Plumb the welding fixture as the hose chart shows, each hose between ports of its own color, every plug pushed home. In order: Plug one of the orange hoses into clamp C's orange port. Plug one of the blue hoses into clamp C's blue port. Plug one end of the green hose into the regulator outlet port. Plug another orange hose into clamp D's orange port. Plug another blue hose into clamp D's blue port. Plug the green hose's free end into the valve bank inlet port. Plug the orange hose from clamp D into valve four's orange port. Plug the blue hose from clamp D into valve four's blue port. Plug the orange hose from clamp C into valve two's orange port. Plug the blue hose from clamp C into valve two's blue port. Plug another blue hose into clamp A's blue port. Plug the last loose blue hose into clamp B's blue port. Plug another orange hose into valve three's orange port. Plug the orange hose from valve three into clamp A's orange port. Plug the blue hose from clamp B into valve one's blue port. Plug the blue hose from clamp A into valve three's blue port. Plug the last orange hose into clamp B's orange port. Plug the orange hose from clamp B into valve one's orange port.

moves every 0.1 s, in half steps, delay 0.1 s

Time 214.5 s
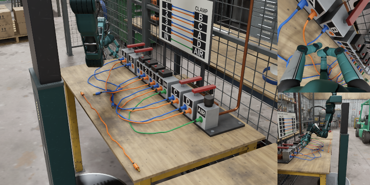C526 R466667716552585511559474424010t500486653i490494633m487507652e444643637

R491496495501500498500 B454500501
B445500501
B440500501
B439500500
B441500500
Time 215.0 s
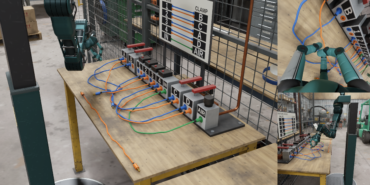C526 R440666704553584511559473424010t500486653i490494633m487507652e421643627

B448500500
B457500500
B469500500
B483500500
hold
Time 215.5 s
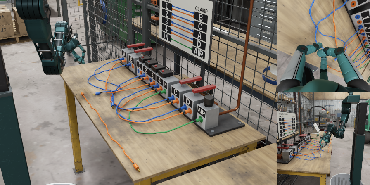C526 R418666694553584511559473424010t500486653i490494633m487507652e397643616

hold
hold
hold
hold
hold
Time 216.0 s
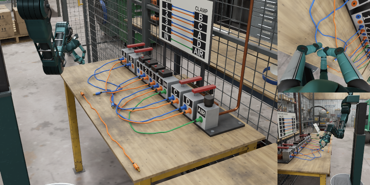C526 R419667694552584511559473424010t500486653i490494633m487507652e396643615

R500510500e500510500
R504526501e500526500
R502536501e500536500
R500532500e500534500
R498520499e500524500
